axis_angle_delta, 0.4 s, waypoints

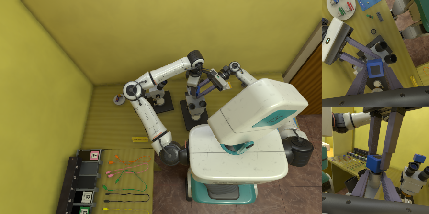R 421 115 298, -50 85 -16, 86 51 2, 36. L 418 119 343, 2 0 -100, -94 33 -2, 45. Base. Camera -135 156 1240, 45 15 -88, 2 -99 -16

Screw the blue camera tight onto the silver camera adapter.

right position: 0.0 -0.1 0.0; rotation: -0.85 -0.09 -0.53 0.5; gripper: 3.2
left position: 0.0 0.1 -0.4; rotation: 0.02 -0.01 -1.00 35.2; gripper: 3.5
base: 0.0 0.0 0.0
